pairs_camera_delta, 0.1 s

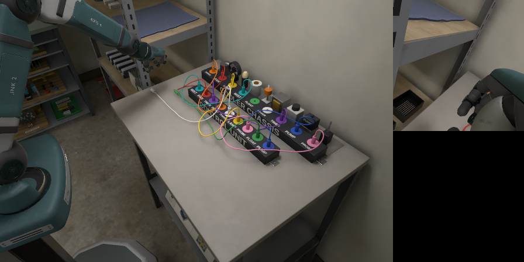R -163 -251 1094, -7 50 86, 72 -57 39, 10, tips 18 29 106, 17 65 108, 7 43 74. Base. Camera 1537, -8 -72 -69

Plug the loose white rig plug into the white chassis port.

position x=-9 y=+39 z=+30 rotation rx=+0.8 ry=-0.4 rz=+4.3 thumb thumb_x=+0 thumb_y=+0 thumb_z=+0 index index_x=+0 index_y=+0 index_z=+0 middle middle_x=+0 middle_y=+0 middle_z=-1 | base forward=+0 left=+0 turn_left=+0.0
